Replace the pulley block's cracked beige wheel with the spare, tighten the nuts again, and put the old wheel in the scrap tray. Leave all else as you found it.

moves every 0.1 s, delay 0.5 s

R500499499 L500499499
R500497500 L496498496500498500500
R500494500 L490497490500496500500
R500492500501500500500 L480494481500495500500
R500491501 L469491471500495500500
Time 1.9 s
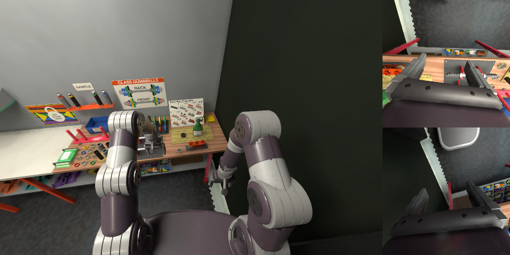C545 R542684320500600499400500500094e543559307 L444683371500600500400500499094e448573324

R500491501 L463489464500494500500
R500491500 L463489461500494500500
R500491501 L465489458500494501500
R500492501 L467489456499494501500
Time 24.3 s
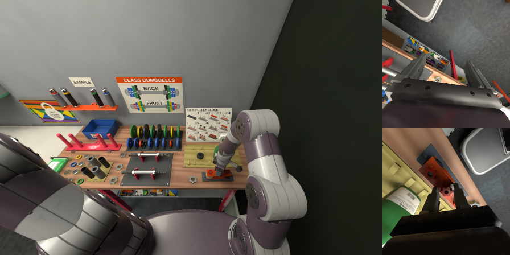C545 R543681337500600500445500416035e544560310 L400663285500600500410500457094e428543270

R501499499501555501500
R501499499500554500500
R500500499500553500500
R500500499500554500500
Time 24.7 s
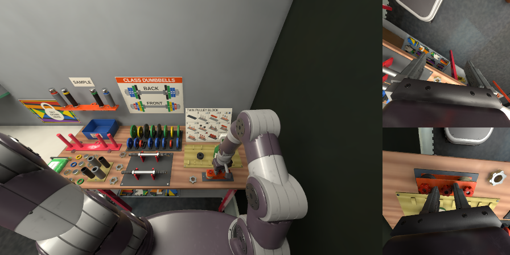C545 R543681337500600500401500484035e544560310 L400663285500600500410500457094e428543270

R501499499500555500500
R501499500500554501500
R500499500500554501500
R500500499500554500500
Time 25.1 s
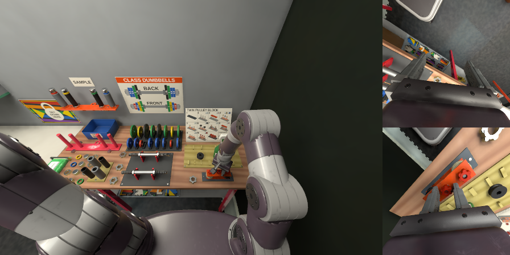C545 R543681337500600500421500562035e544560310 L400663285500600500410500457094e428543270

R500500499500554500500
R501499499500554500500
R501499500500551500500
R501499499500535500500
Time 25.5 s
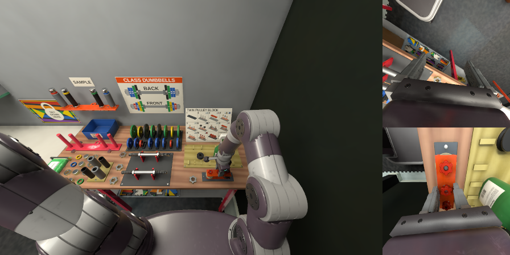C545 R543681337500600500493500600035e545560310 L400663285501600500410500457094e428543270

R500500499500517500500
R500500499501506500500
hold
hold
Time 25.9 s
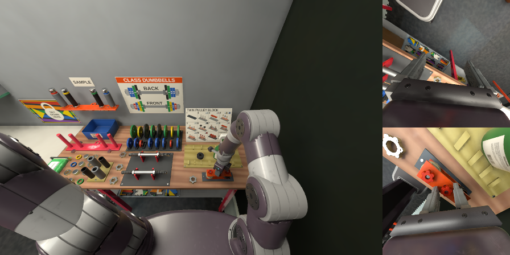C545 R543681337500600500569500573035e544560310 L400663285501600500410500457094e428543270

R501499499500500500465
hold
hold
hold
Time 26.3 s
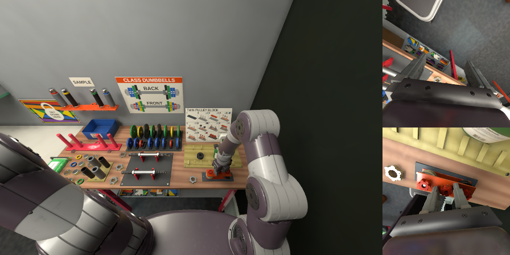C545 R543681337500600500589500545035e544560310 L400663285500600500410500457094e428543270

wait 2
R500500500500498500500
R500500500500488500500
R500499500500476500500
R500499500500462500500
